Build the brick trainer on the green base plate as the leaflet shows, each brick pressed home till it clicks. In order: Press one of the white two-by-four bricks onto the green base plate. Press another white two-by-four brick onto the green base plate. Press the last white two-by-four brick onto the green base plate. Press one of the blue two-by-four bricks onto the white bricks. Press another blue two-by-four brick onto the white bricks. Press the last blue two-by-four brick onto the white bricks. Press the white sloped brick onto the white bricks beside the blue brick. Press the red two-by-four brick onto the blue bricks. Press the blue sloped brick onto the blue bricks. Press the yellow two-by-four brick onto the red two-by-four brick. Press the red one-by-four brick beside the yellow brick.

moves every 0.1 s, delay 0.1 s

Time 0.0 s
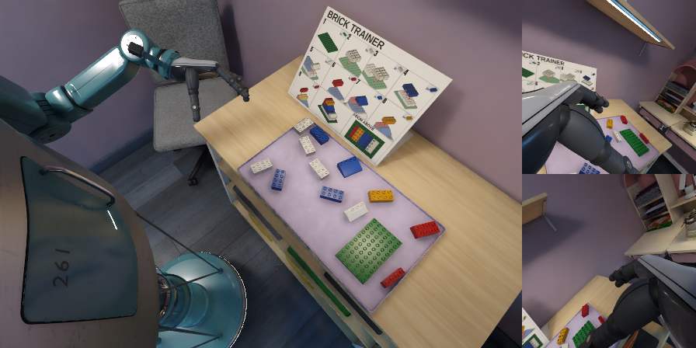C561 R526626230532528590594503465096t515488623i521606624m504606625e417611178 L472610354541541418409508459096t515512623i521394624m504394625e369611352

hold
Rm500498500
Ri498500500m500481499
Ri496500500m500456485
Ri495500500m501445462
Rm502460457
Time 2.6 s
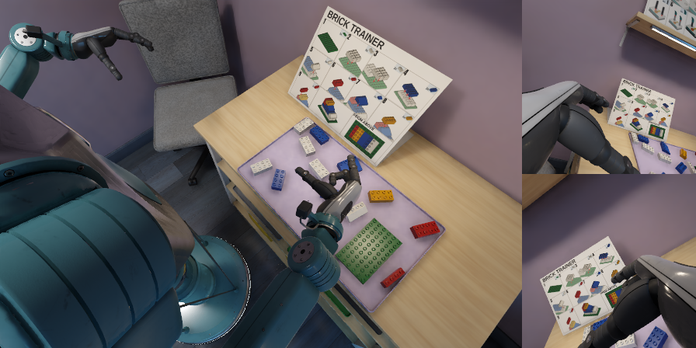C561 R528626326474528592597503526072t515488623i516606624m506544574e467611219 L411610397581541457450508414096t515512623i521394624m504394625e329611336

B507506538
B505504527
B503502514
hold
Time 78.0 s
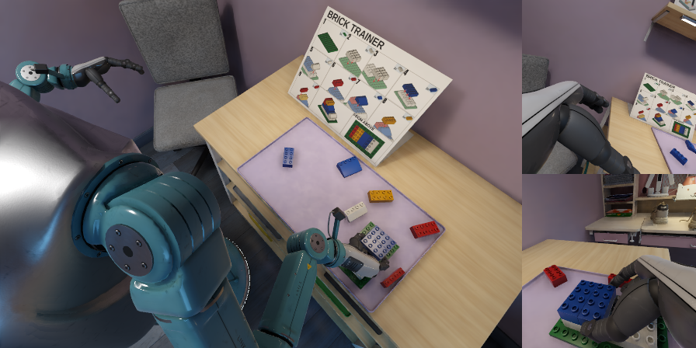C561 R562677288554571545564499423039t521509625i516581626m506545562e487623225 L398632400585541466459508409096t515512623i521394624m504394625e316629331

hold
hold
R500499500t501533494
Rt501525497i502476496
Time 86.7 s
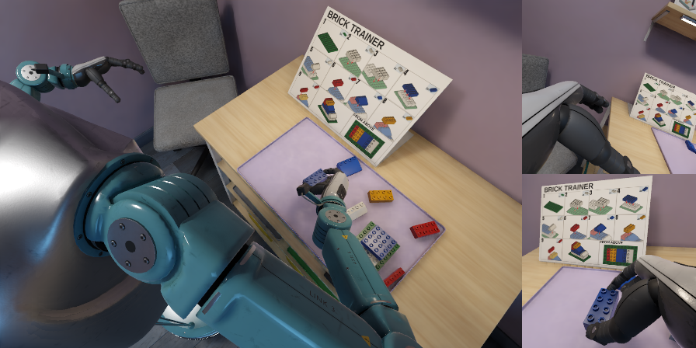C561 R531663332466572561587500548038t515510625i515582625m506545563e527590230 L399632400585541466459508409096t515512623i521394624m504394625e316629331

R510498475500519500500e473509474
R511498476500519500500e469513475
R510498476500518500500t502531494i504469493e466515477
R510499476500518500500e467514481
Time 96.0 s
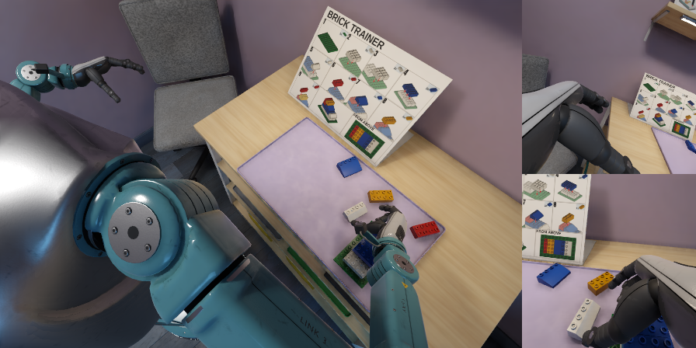C561 R562670309473580554589499545050t515502625i515591625m506543574e523587224 L399632400585541466459507409096t515512623i521394624m504394625e316629331

hold
hold
R494509512i500499500
R489519523500500501500t500504500i500495500m500500499
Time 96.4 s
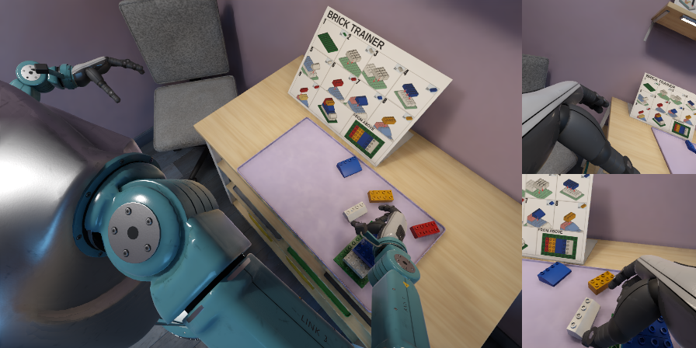C561 R562671309473580554589499546050t515502625i515591625m506543574e524587225 L399632400585541466459508409096t515512623i521394624m504394625e316629331

R491522520t500501500i500498500m499500500
R496520509t500504500i500496500m500500499
R497515503t499500500i500501500m500500501
R498510501
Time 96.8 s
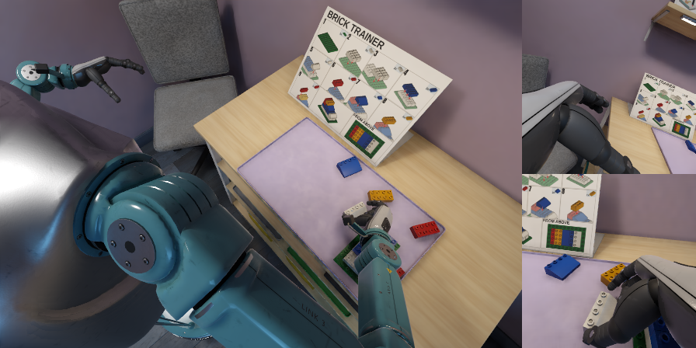C561 R559679316472580554589500546045t515505625i515587625m506543574e525595229 L399632400585541466459507409096t515512623i521394624m504394625e316629331

Rt500499500i500502500
hold
R500500500
Rm500500499
Rt500502500i500497500
Rt500507500i500491500
Rt500511500i500489500
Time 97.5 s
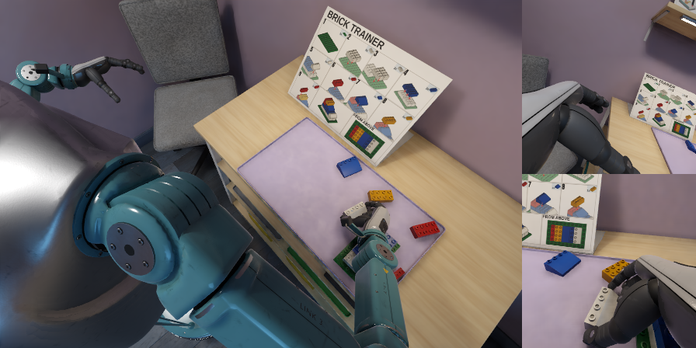C561 R558681316472580554589500546046t515505625i515588625m506543574e524598230 L399632400585541466459508409096t515512623i521394624m504394625e316629331

Rt500510500i500495500
Rt500505500i500494500
Rt501517499i501481498m500500497
Rt502529495i503469494
Rt503532494i504467493m500500497
R500498500t503534493i504466492m500500497
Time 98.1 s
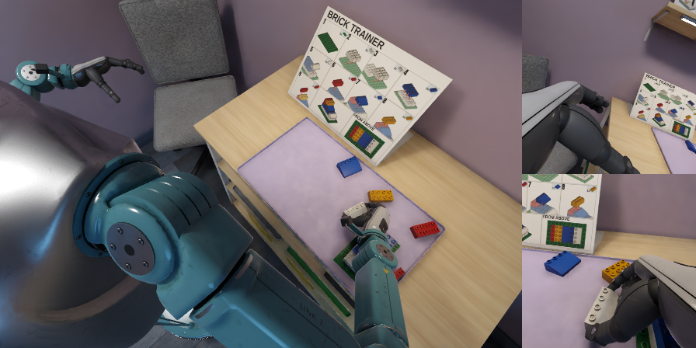C561 R558681316472580554589500546038t515509625i515582625m506544572e524598230 L399632400585541466459508409096t515512623i521394624m504394625e316629331

R501490500500501500500m500500497
R500481499500503500500t502533493m500500497
R499477498500508500500m500500497
R498477497500513500500e497484488
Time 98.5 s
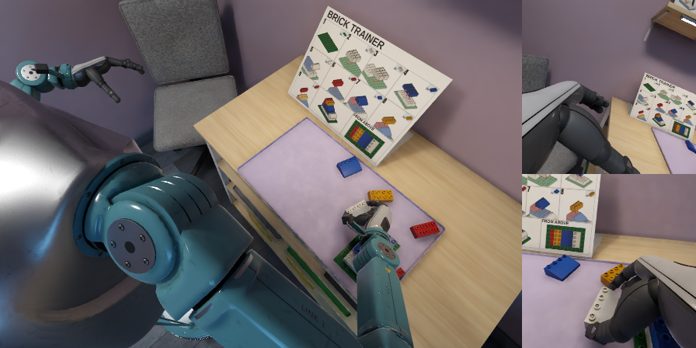C561 R559676316474580555590500543038t515510625i515582625m506544568e524593227 L399632400585541466459508409096t515512623i521394624m504394625e316629331

R497479493500517500500m500500497e493487486
R496481489501519500500
R495484485501519500500
R495488482500519500500t502532494i503467492m500501498e472511480
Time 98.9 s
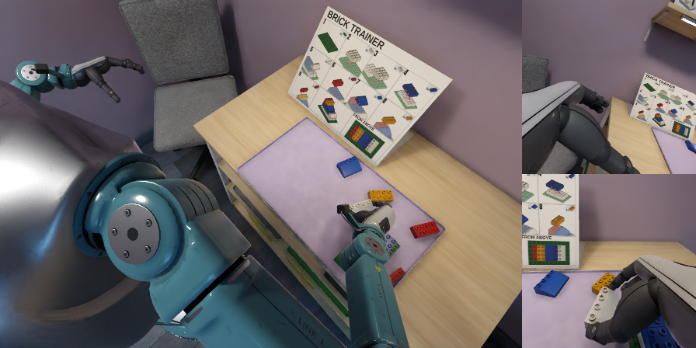C561 R558667312489579560598500518038t515510624i515582625m506544564e519590221 L399632400585541466459508409096t515512623i521394624m504394625e316629331

R494493479500519500500e464520480
R493496479500519500500t502531494i503468493e462523483
R493498478500519500500e466520488
R494498479500519500500t502530494i503469493e470517492
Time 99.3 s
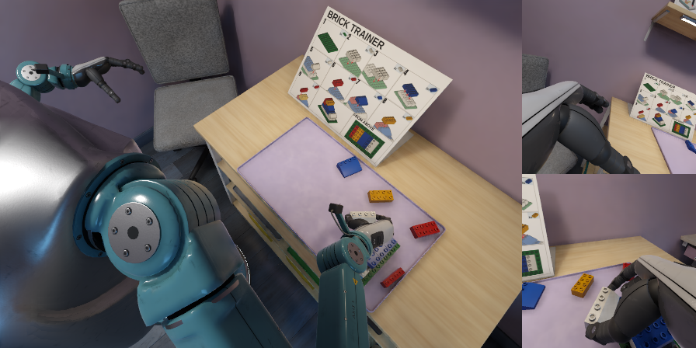C561 R556664304504580560600500494038t515510625i515582625m506545563e508596215 L399632400585541466459507409096t515512623i521394624m504394625e316629331

R494500478500519500500t502530495e472516494
R494501478500519500500t502529495e472516496
R494502479500519500500t502530495e473517499
R493502479500519500500e475516501
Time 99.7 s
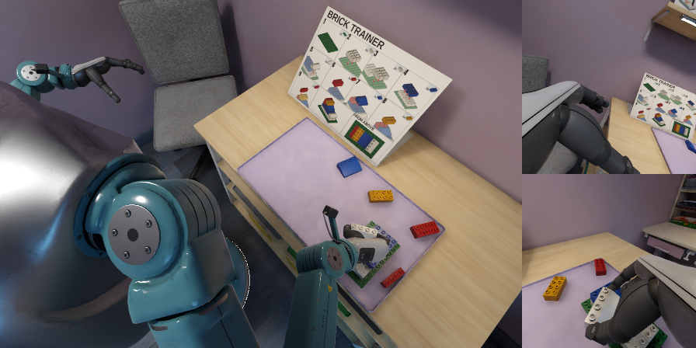C561 R554664294523579556593500462038t515510625i514582625m506545563e492605212 L399632400585541466459508409096t515512623i521394624m504394625e316628331

R493503479500519500500e477516503
R494504480500519500500
R495505480500519500500
R495507481500518500500
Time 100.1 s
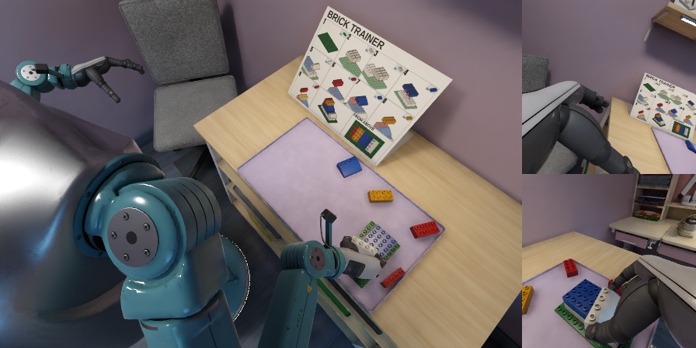C561 R552665284537579548578501438038t515510625i514582625m506545563e482612214 L399632400585541466459508409096t515512623i521394624m504394625e316629331

R496508486500514500500
R498508492499510500500e493511508
R499504497499506500500e499506505
hold
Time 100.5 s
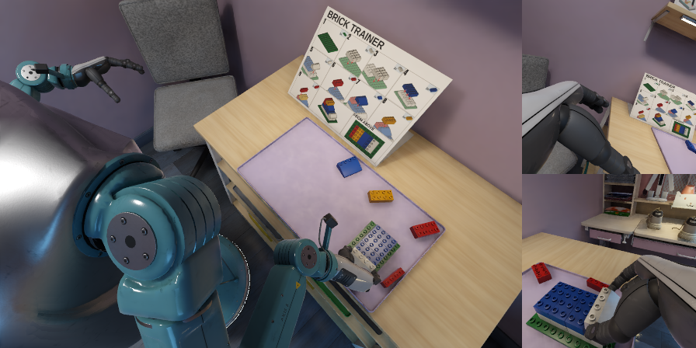C561 R551668279546580540565500424038t515510625i514582625m506545563e478616217 L399632400585541466459508409096t515512623i521394624m504394625e316628331

R500500500
Rt501530494
R501501500
R501506501500499500500
R502511502500498500500
